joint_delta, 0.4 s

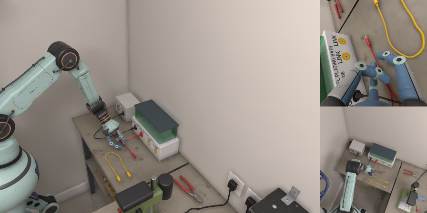R joints -12 46 111 -88 43 -23, 494 -60 52, 30 -61 -73, -33 65 -68, 26, tips 0 29 102, 15 8 147, -15 9 147. Torso joints 280. Camera 50 -990 1047, 48 66 -58, 83 -55 6

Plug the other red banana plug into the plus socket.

R541520473471484488500t500499501i500500500m500500500
